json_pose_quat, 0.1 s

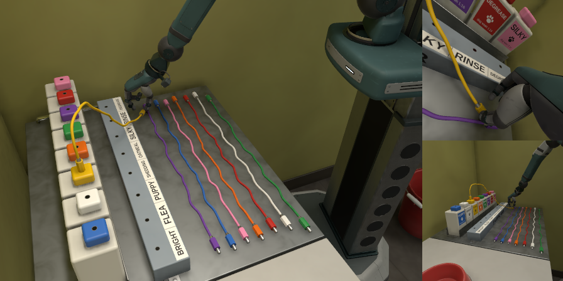R 696 -167 38, -1 -6 -100, 98 -19 0, 15, tips 16 26 124, 16 68 125, 6 44 74. Base. Camera 636 862 726, -13 -76 -64, -99 16 1
{"arm": {"position": [0.696, -0.167, 0.038], "rotation": [0.019, 0.771, 0.636, -0.025], "gripper": 0.015, "thumb": [0.016, 0.026, 0.124], "index": [0.016, 0.068, 0.125], "middle": [0.006, 0.044, 0.074]}, "base": [0.000, 0.000, 0.000]}

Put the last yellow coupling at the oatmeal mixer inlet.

{"arm": {"position": [0.697, -0.167, 0.027], "rotation": [0.016, 0.774, 0.633, -0.022], "thumb": [0.015, 0.026, 0.124], "index": [0.016, 0.067, 0.125], "middle": [0.006, 0.044, 0.075]}}
